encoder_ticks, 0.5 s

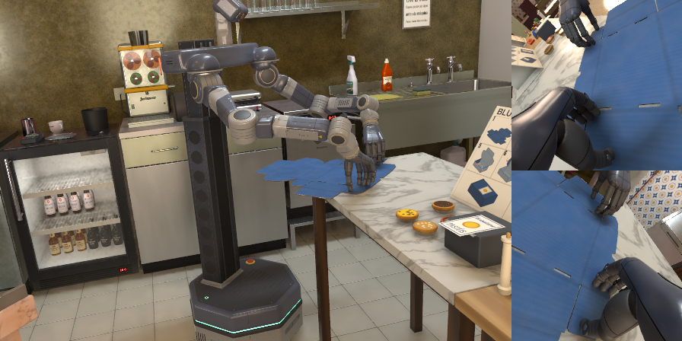R joints 26 70 -77 42 103 -70 -73, 612 -141 838, 0 1 -100, 18 98 1, 52, tips 16 12 125, 22 79 126, 4 80 125, -12 81 122, -28 84 109. L joints 41 57 -71 72 77 -66 -44, 563 147 837, 1 0 -100, -46 89 -1, 54, tips 16 -12 124, 20 -81 125, 4 -81 125, -12 -81 122, -27 -83 109. Torso joints 557. Base. Camera 1131 -1536 1335, -53 80 -28, 85 53 -8
2348,2845,1169,2530,3221,1254,1216,52,16,12,125,22,79,126,4,80,125,-12,81,122,-28,84,109,2517,2693,1237,2862,2928,1297,1544,54,16,-12,124,20,-81,125,4,-81,125,-12,-81,122,-27,-83,109,557,0,0,2048

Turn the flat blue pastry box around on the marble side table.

2479,2823,1171,2702,3249,1241,1242,53,15,13,124,21,81,126,4,82,125,-12,82,122,-28,83,109,2475,2714,1246,2883,2946,1259,1540,60,16,-9,125,21,-85,125,4,-85,125,-12,-86,122,-27,-87,109,557,0,0,2048
